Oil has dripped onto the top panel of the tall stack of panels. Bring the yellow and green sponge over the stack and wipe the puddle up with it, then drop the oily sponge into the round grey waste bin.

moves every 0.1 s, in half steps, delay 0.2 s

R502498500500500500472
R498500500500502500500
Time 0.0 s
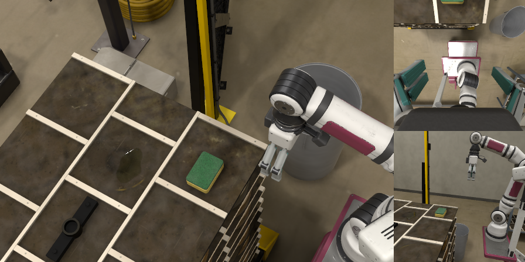C562 R529804397500600500550500587120e601776361

R494506502500508500500
R484514507500516500500
R475524512502526500500
R467530514502532502500
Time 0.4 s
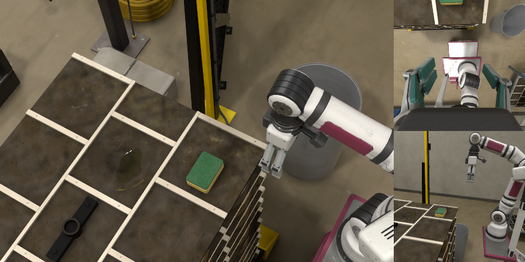C562 R527806398500600500555500583092e600776362

R465532512502534502500
R465534512502534502500
R463534514504536502500
R465532514504536502500
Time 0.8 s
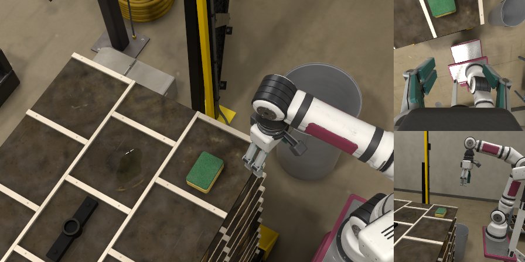C562 R518815401500600502577499564092e596775365

R463534514502536502500
R465532514502534502500
R465532514502534502500
R465534512502534502500
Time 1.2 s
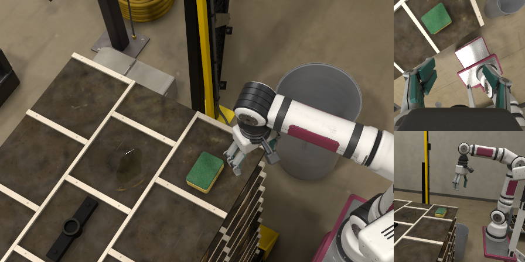C562 R510822404500600504590498543092e591774370

R465534514502534502500
R463534514502536502500
R463532514502534502500
R463534512502534502500
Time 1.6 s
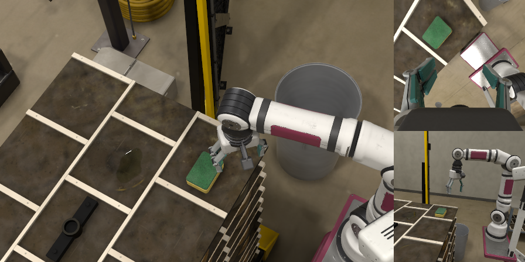C562 R502830407501600505598498518092e585774378

R465532512502534502500
R465532514502536502500
R465534514502536500500
R465534512504534502500
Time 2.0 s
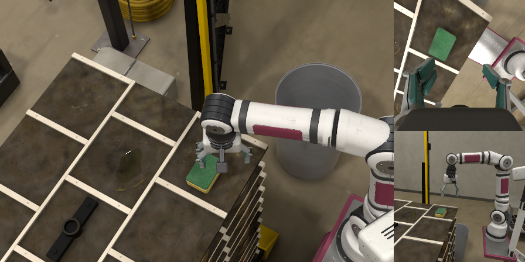C562 R492839410503600506599498487092e578774387

R463534512504534502500
R465532512502534502500
R467530514502532502500
R475524512502526502500
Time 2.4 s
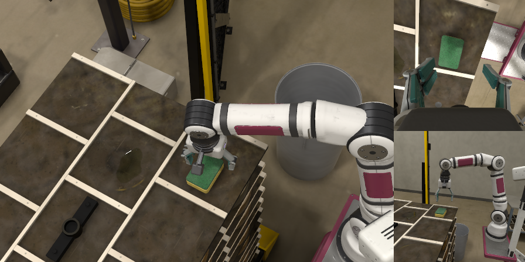C562 R485846412504600507593499464092e569777396

R484514507500518502500
R492506502500510502500
hold
hold
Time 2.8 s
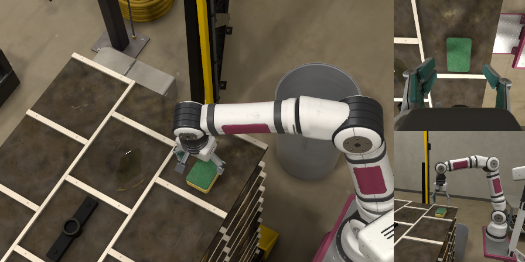C562 R480850414504600507587500451092e565779399

hold
hold
hold
R504494500
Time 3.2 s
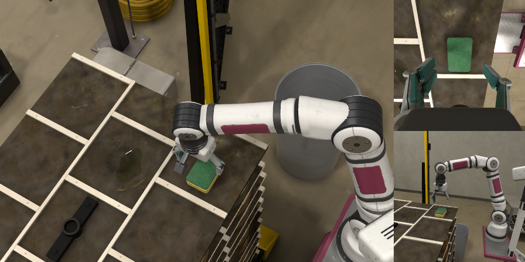C562 R480850414504600507587500451092e565779399

R504492500
hold
hold
hold
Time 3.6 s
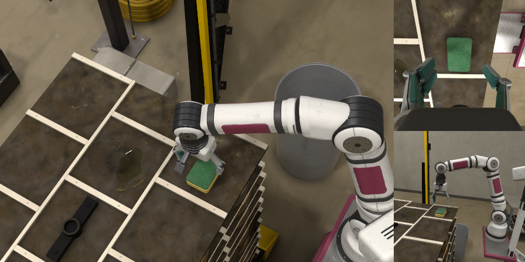C562 R481850414504600507587500451092e565779399

R504508500
R504522502
R504536504e497504512
R504546506e495504516
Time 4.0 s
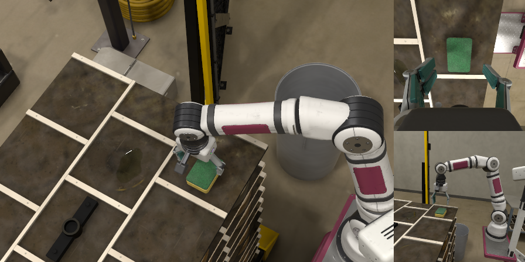C562 R481852414504600507587500451092e565779399

R506552506
R506550506502500500500
R504538504
R504524502500500500500
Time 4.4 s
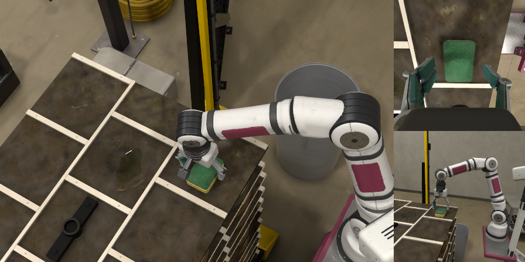C562 R482865416505600508587500451092e563780402

R504510502
R502502500
hold
R502496500500500500460
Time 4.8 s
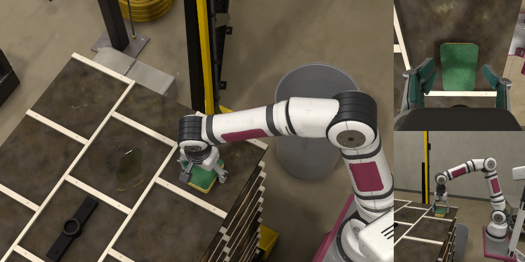C562 R482868416505600508587500451092e563780403

R502496500500500500460
R502496500500500500460
hold
R502500498500500500495
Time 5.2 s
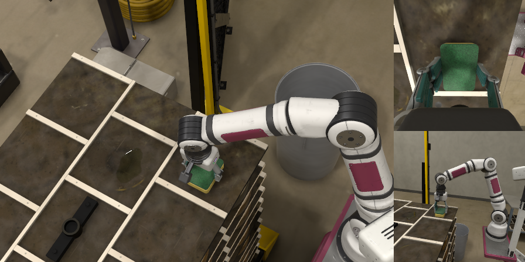C562 R482867416505600508587500451050e563780403

hold
R504498500
R504484500
R500468500
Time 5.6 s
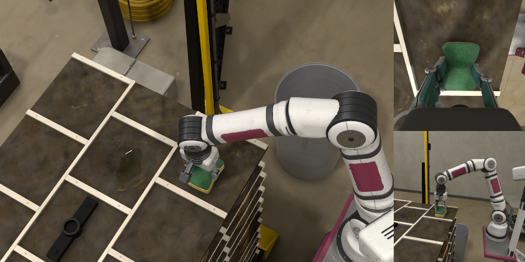C562 R482867416504600508587500451047e563780403

R492450502500492500496
R482440507500484500509
R469460512500474500500
R457488517500468500500
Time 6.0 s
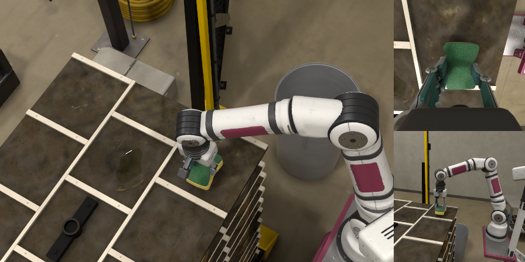C562 R480858417504600508590500456047e563780402

R453502519500464500500
R455502519500462500500e464526538
R457502519500464500500
R455502519500464500500
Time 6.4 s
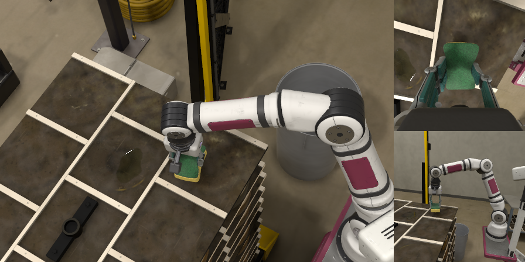C562 R468857421502600509599500484048e555784409

R453502517500464500500
R455502517500464500500
R455502517500464502500
R457500517500464502500
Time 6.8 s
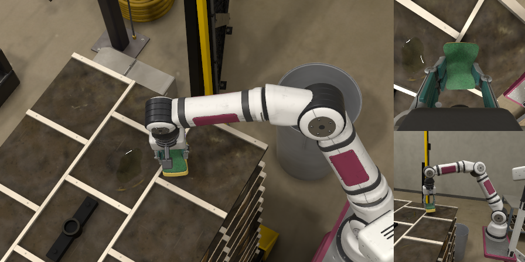C562 R459858424500600509600499509048e547791415

R455500517500464502500
R455502517500464500500
R455502519502462500500
R455502517500464502500
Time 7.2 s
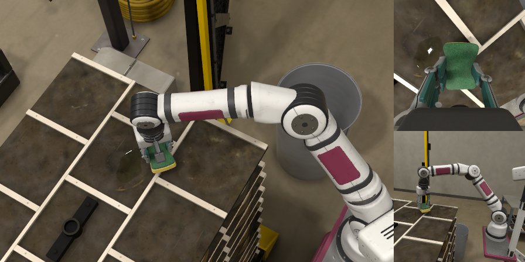C562 R449859428497600508593500536048e538798419

R457500517500466502500
R461500514500468500500
R473500512500476500500
R482498507502486502500
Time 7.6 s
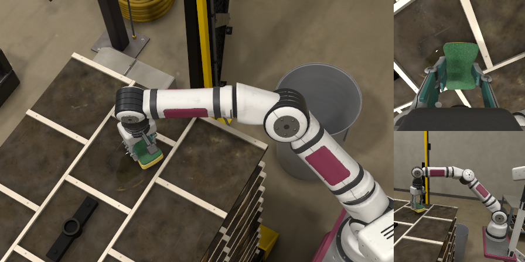C562 R439860432495600507581500559048e529807421

R494496502502494502500
hold
hold
hold
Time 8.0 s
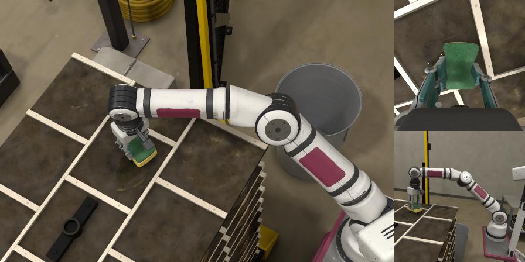C562 R436860433494600507576500565048e527809421

R502510498e501506512
R500526498e501508514
R500534500
R500530494
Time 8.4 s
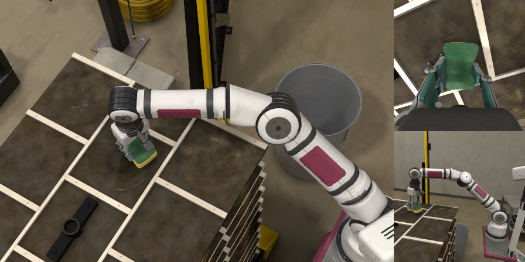C562 R436864433494600507576500564048e527810423

R495516480498500500500
R488504465
R483502451
R483500443
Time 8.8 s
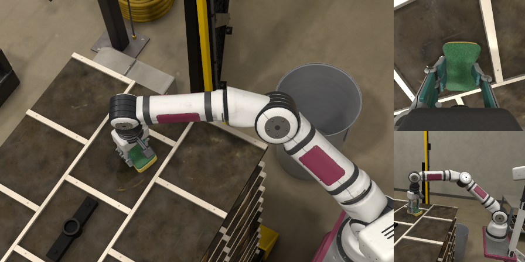C562 R434868429494600507577500564048e526810422

R480500441
R480500441
R479500451
R480498463
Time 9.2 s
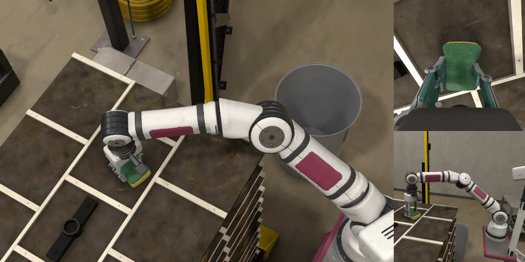C562 R430868417495600507577500564048e522811416

R488500495
R499500524
R511500547500500500497
R518500559
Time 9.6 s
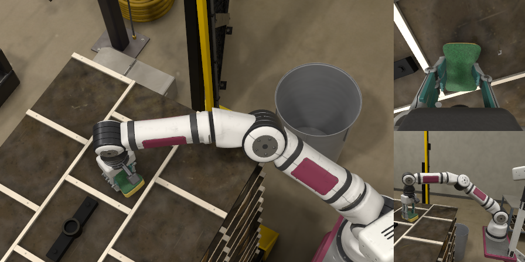C562 R428868415495600506576500565048e519814414

R522500561e516502535
R524500563
R521500557
R519496547
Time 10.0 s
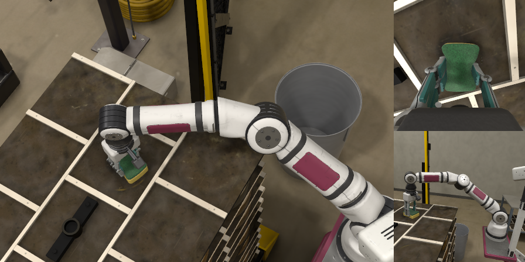C562 R431868427494600506576500565047e522814420

R512486529
R509468513
R519448515
R538432528
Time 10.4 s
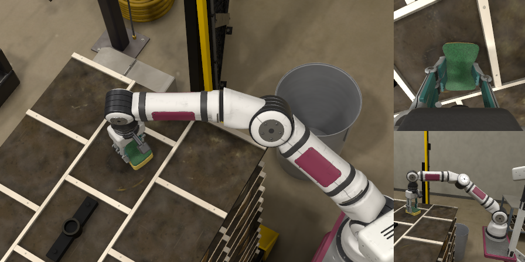C562 R433865434494600506576500565047e524813422

R557438545
R572452556
R576464566e568466532
R576468571500498500500e566472532
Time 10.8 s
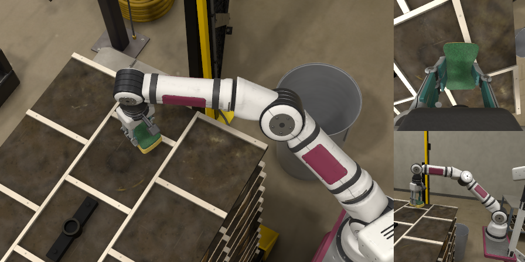C562 R444853443494600507576500565047e533806425

R571476574502498502500e562474526
R569480578502498502500e558480525
R567484580502496502500e552486525
R567488582504496502500e550490525
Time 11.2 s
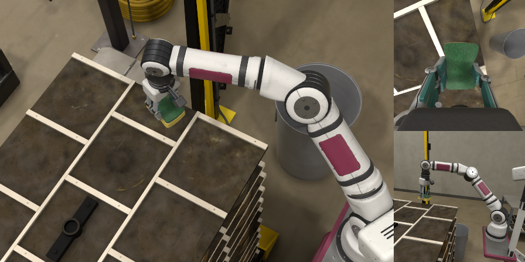C562 R459848460493599508575500566047e547800431

R567494580
R569506580502500502500
R568520572502502502500
R568532568504504502500
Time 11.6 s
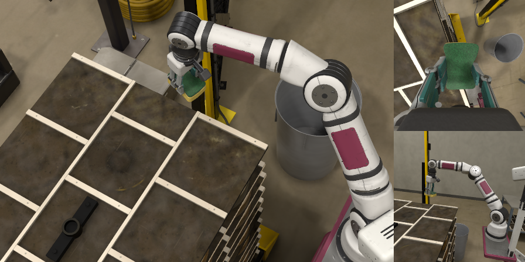C562 R474848479491599509574500567047e559798437

R568544562504504502500e551496519
R568554556502506500500e551502521
R565562552502508500500
R563566548502508502500
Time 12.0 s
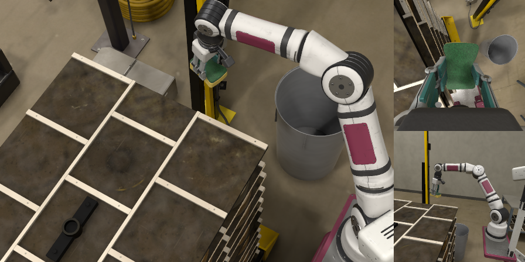C562 R488858493490599512576500564047e570797441

R563568544502510502500
R563570542502510500500
R556572539504510500500
R556574537504510502500e531516522
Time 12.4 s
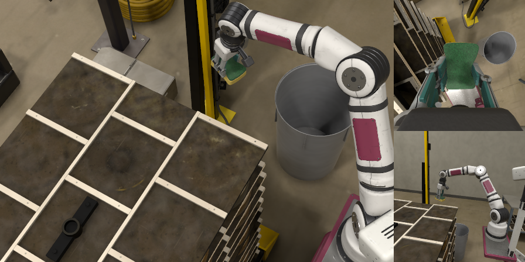C562 R501874504491599514581499559047e577798444

R554574533502510502500
R550568529500510500500
R535548520502508500500
R525530513
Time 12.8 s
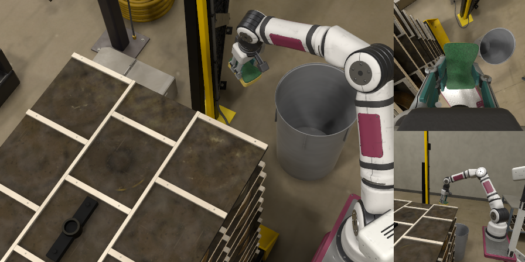C562 R513891512491598516585499552047e583802449

R512510503
hold
R500496498
hold
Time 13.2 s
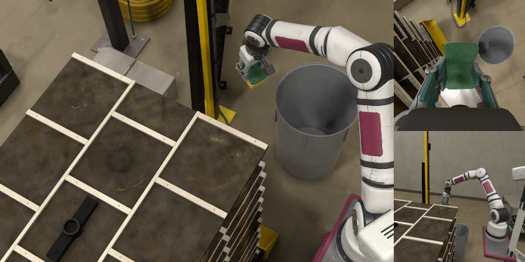C562 R516896514491598517586499551047e584803450

hold
hold
hold
R500496496
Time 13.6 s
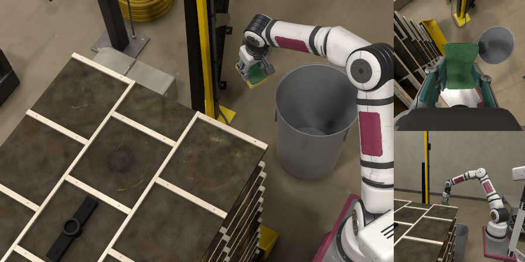C562 R516896514492598517586499551047e584803450

hold
hold
hold
R508506504500502502500
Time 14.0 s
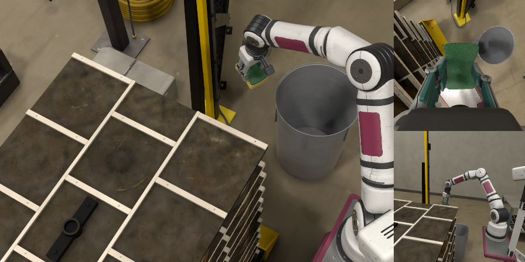C562 R516896514492598517586499551047e584803450

R517520509500504502500
R531542520500508500500
R544560527502510500500
R550572531502510502500
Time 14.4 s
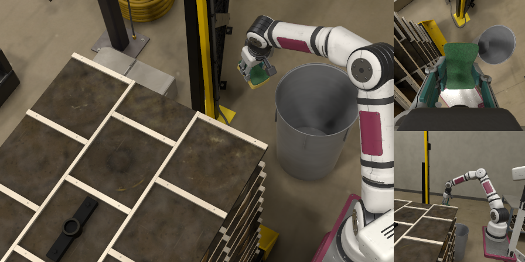C562 R519901516492598517588499548047e585805452

R554576533502510502500e520536533
R556576535502510500500e520540533
R554574535502512500500e516542531
R554576535502512502500
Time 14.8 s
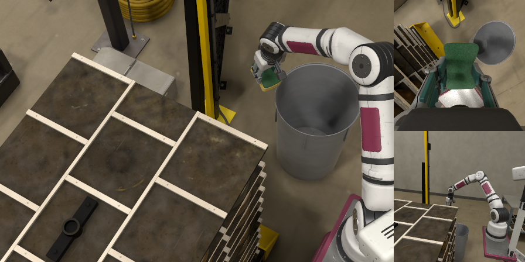C562 R530918524493598519591499541047e588813459

R554574535504510502500
R554574533504510500500
R554576533502512500500
R554574533502512502500
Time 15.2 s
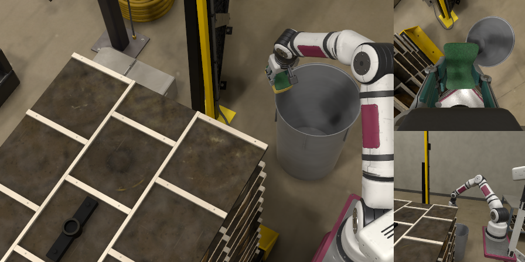C562 R542936532494598521594499533047e591823466

R554578535502510502500
R554576535504510500500e520564527
R554574535504512500500e518566525
R554576535502512502500
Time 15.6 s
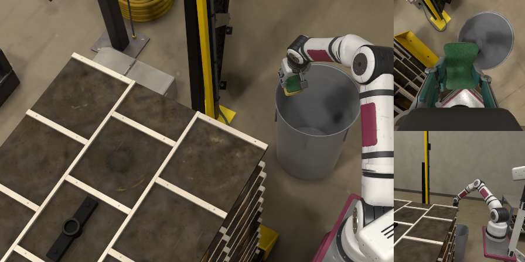C562 R555956542495597522597499524047e594836472

R552576535502510502500
R554572535504510500500
R554574535504512500500
R552576535504512500500
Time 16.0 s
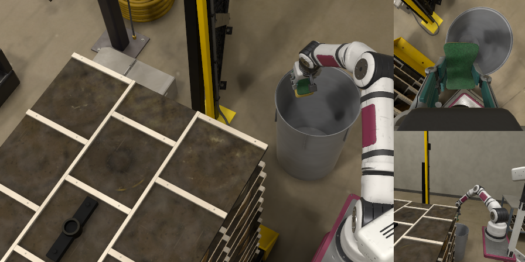C562 R566972549496597523599500516047e598852477

R552574533502510500500
R550572533502510502500
R546564531504510502500
R533546522504508500500
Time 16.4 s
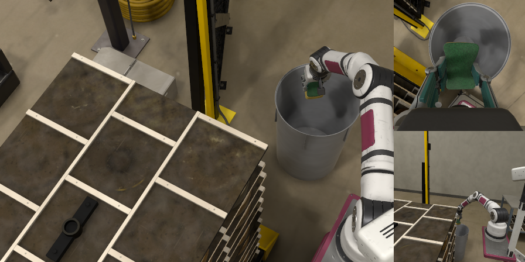C562 R577989557497597524600501508047e601872478

R521526513e504548494
R508508506
hold
R498496500
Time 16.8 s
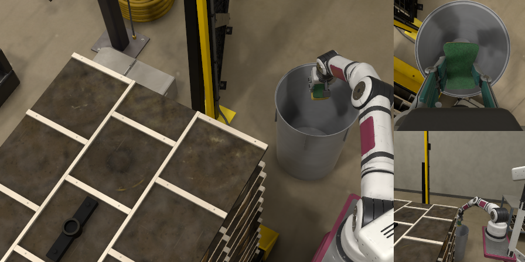C562 R583997560498597526600501504047e602884477

hold
R500496500500500500540
R500496498500500500540
R500496498500502500540
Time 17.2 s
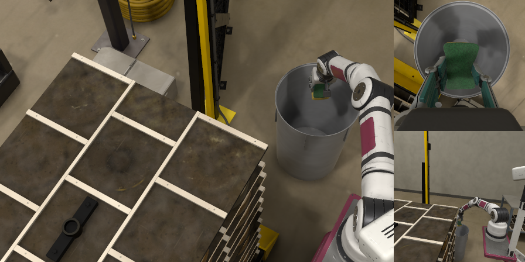C562 R582997561498597526600500504057e602884477

R500496498500502500526
R500496498
hold
R500494498
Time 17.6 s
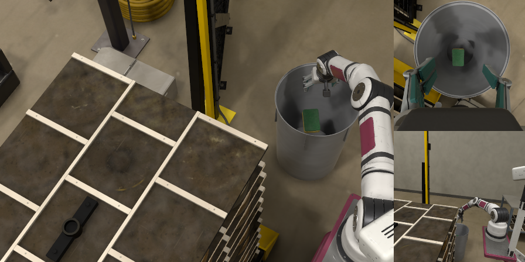C562 R582997561499597526600500504092e601884477

R500486494
R501474486498498500500
R503456476492500500500
R502440466488500499500
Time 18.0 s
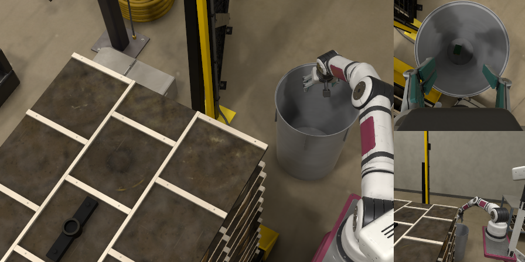C562 R582995559499597525600500504092e602880478

R501428458488500499500
R501422454486500499500
R501424456486500499500
R502434460486500501500
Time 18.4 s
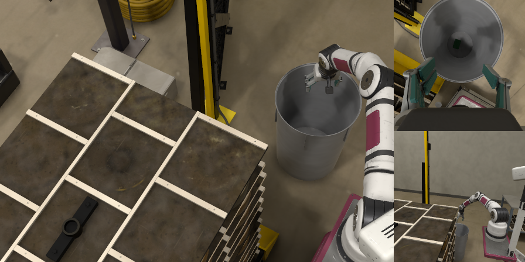C562 R583981551500599517600500504092e606863477

R502450470488500501500
R501468482
R499484490
hold
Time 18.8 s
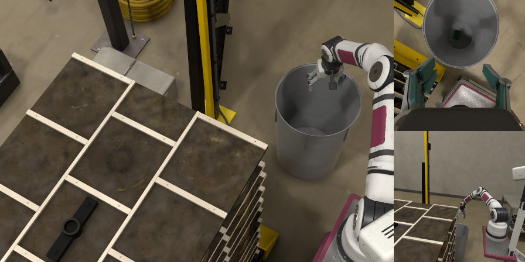C562 R583970545499600510600500504092e608853475

R500496498
hold
hold
hold
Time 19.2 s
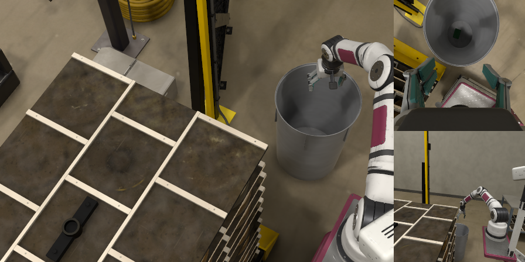C562 R583970545499600509600500504092e608853475

hold
hold
hold
hold
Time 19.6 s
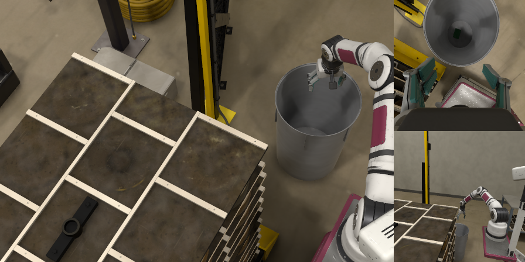C562 R583970545499600509600500504092e608853475

hold
hold
hold
hold
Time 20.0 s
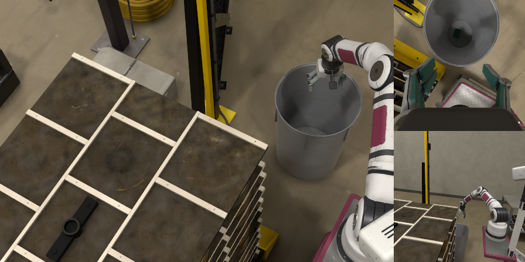C562 R583970545499600509600500504092e608853475

hold
hold
hold
hold
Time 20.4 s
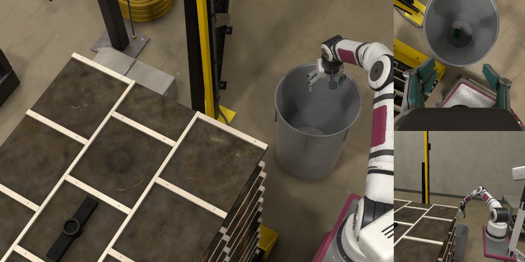C562 R583970545499600509600500504092e608853475

done
